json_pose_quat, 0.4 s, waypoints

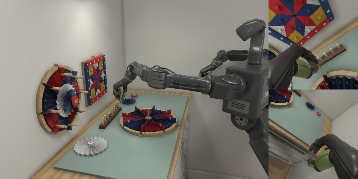R 420 -223 1006, 1 0 -100, 87 50 1, 22, tips 15 28 124, 24 66 126, 6 65 125, -10 40 66, -21 39 60. L 640 367 1001, 1 1 -100, -86 -50 -1, 4, tips 15 -38 124, 24 -58 125, 6 -57 125, -10 -41 57, -21 -41 52. Base. Camera -429 1214 1511, 71 -63 -32, -68 -74 -3
{"right": {"position": [0.420, -0.223, 1.006], "rotation": [0.006, 0.501, 0.865, 0.001], "gripper": 0.022, "thumb": [0.015, 0.028, 0.124], "index": [0.024, 0.066, 0.126], "middle": [0.006, 0.065, 0.125], "ring": [-0.010, 0.040, 0.066], "little": [-0.021, 0.039, 0.060]}, "left": {"position": [0.640, 0.367, 1.001], "rotation": [0.008, -0.867, 0.499, 0.000], "gripper": 0.004, "thumb": [0.015, -0.038, 0.124], "index": [0.024, -0.058, 0.125], "middle": [0.006, -0.057, 0.125], "ring": [-0.010, -0.041, 0.057], "little": [-0.021, -0.041, 0.052]}, "base": [0.000, 0.000, 0.000]}

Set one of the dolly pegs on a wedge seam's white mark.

{"right": {"rotation": [0.007, 0.501, 0.865, 0.001], "gripper": 0.023}, "left": {"position": [0.590, 0.270, 0.989], "rotation": [0.005, -0.867, 0.499, 0.001], "gripper": 0.000, "thumb": [0.015, -0.052, 0.119], "index": [0.023, -0.050, 0.122], "middle": [0.005, -0.050, 0.122], "ring": [-0.010, -0.043, 0.056], "little": [-0.021, -0.042, 0.051]}}
